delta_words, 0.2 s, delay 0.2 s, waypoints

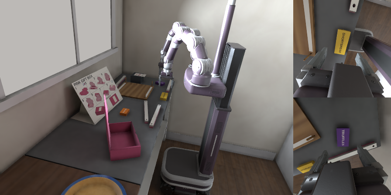R 197 612 1813, 0 100 -1, 46 1 89, 94. L 204 612 1519, 0 100 -1, 98 0 -22, 94. Base. Camera 1529, 3 44 90, 100 -7 0

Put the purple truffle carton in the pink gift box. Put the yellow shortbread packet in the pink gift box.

R left 10 down 60 away 10 cw 9 tipright 1 close 16 L down 60 close 16 B500499500
